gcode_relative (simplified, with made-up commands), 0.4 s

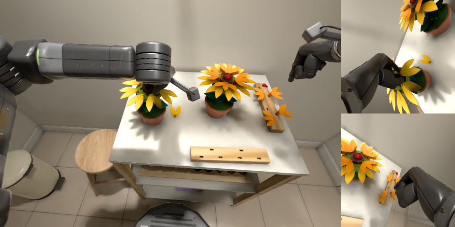R 490 -321 1047, 0 0 -100, 100 -7 0, 0, tips 21 44 80, 17 48 125, 6 43 74, -10 40 66, -22 39 60. L 480 80 986, 16 36 -92, -93 36 -2, 6, tips 15 -32 124, 15 -61 125, 6 -44 74, -10 -40 65, -22 -39 59. Base. Head 5 49. Camera 96 5 1358, 61 5 -79, 8 -100 -1

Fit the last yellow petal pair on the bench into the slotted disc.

T2 G91 G1 X1.0 Y1.0 Z3.0 A0.0 B0.0 C0.0 S6.2
T2 M100 (middle) 0.1 0.9 -0.2
T2 M100 (little) 0.1 0.0 1.1
